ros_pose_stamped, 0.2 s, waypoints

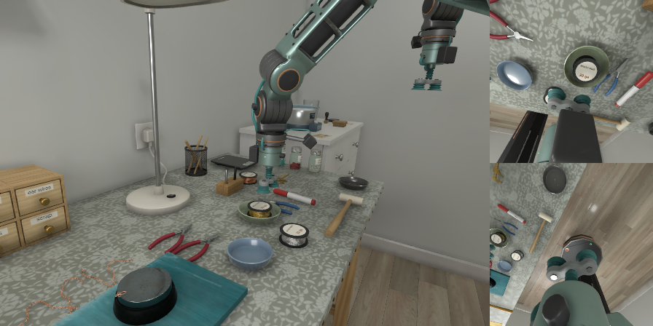R 532 2 331, 0 0 -100, 0 -100 0, 40. L 529 399 94, 1 0 -100, 73 -69 1, 40. Camera -75 607 336, 93 -23 -28, -23 -97 4
right_pose: {position: {x: 0.5323, y: 0.0024, z: 0.3306}, orientation: {x: 1.000, y: 0.000, z: -0.001, w: 0.000}}
right_gripper: {position: 0.0400}
left_pose: {position: {x: 0.5286, y: 0.3992, z: 0.0939}, orientation: {x: 0.919, y: 0.395, z: 0.004, w: 0.003}}
left_gripper: {position: 0.0400}

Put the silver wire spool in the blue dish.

right_pose: {position: {x: 0.5324, y: 0.0023, z: 0.3306}, orientation: {x: 1.000, y: 0.000, z: 0.000, w: 0.000}}
left_pose: {position: {x: 0.4951, y: 0.3701, z: 0.1028}, orientation: {x: 0.918, y: 0.395, z: 0.001, w: 0.002}}
